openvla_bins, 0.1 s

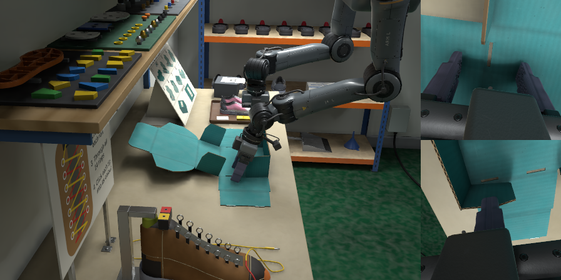R 158 -55 1693, -1 91 41, -100 -3 3, 0. L 84 103 1522, -35 84 41, 9 -41 91, 75. Base. Camera 739, 1 -91 -41

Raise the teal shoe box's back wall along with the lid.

128 128 128 128 128 128 0 130 127 128 128 125 125 203 128 128 128
